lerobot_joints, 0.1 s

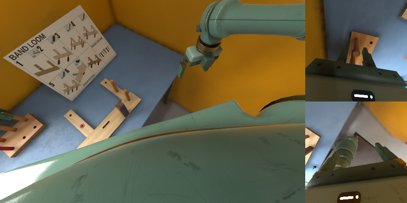R joints 83 68 -90 131 112 -102 94, 350 -258 231, -2 0 -100, 1 -100 0, 110. L joints 32 56 -19 68 93 -110 -23, 445 581 118, -1 0 -100, -77 -64 0, 40. Torso joints 412. Base. Camera 111 5 628, 37 -13 -92, -30 -95 2
{"right_j1.pos": 82.6, "right_j2.pos": 67.7, "right_j3.pos": -89.7, "right_j4.pos": 130.6, "right_j5.pos": 112.5, "right_j6.pos": -102.1, "right_j7.pos": 94.4, "right_grip.pos": 100, "left_j1.pos": 32.2, "left_j2.pos": 56.5, "left_j3.pos": -19.0, "left_j4.pos": 68.1, "left_j5.pos": 92.6, "left_j6.pos": -110.2, "left_j7.pos": -22.7, "left_grip.pos": 36, "t1.pos": 412.4, "forward.pos": 0.0, "left.pos": 0.0, "turn_left.pos": 0.0}

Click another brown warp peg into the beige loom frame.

{"right_j1.pos": 82.6, "right_j2.pos": 67.7, "right_j3.pos": -89.7, "right_j4.pos": 130.5, "right_j5.pos": 112.4, "right_j6.pos": -102.1, "right_j7.pos": 94.4, "right_grip.pos": 100, "left_j1.pos": 31.8, "left_j2.pos": 56.0, "left_j3.pos": -19.0, "left_j4.pos": 67.4, "left_j5.pos": 91.5, "left_j6.pos": -108.7, "left_j7.pos": -23.8, "left_grip.pos": 36, "t1.pos": 412.5, "forward.pos": 0.0, "left.pos": 0.0, "turn_left.pos": 0.0}
